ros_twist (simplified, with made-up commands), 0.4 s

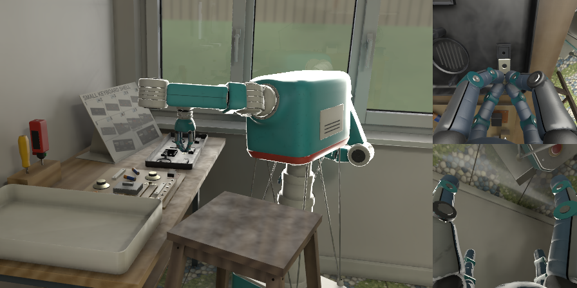R 152 -253 553, -2 2 -100, 99 13 -2, 126, tips 0 -73 123, 72 0 123, 0 72 123, -72 0 123. L 364 265 799, -1 -1 -100, -21 -98 1, 6, tips 0 10 123, 10 0 123, 0 -9 123, -9 0 123. Base. Camera -731 1392 1291, 61 -74 -29, -76 -64 3

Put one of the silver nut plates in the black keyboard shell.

right_twist: {linear: {x: 0.000, y: 0.000, z: 0.000}, angular: {x: 0.00, y: 0.00, z: 0.00}}
right_gripper: {position: 0.126}
right_thumb: {thumb_x: 0.000, thumb_y: 0.000, thumb_z: 0.000}
right_index: {index_x: 0.000, index_y: 0.000, index_z: 0.000}
right_middle: {middle_x: 0.000, middle_y: 0.000, middle_z: 0.000}
right_ring: {ring_x: 0.000, ring_y: 0.000, ring_z: 0.000}
left_twist: {linear: {x: 0.003, y: -0.003, z: -0.044}, angular: {x: 0.00, y: 0.00, z: 0.02}}
left_gripper: {position: 0.000}
left_thumb: {thumb_x: 0.000, thumb_y: 0.000, thumb_z: 0.000}
left_index: {index_x: 0.000, index_y: 0.000, index_z: 0.000}
left_middle: {middle_x: 0.000, middle_y: 0.000, middle_z: 0.000}
left_ring: {ring_x: 0.000, ring_y: 0.000, ring_z: 0.000}
cmd_vel: {linear: {x: 0.000, y: 0.000}, angular: {z: 0.000}}
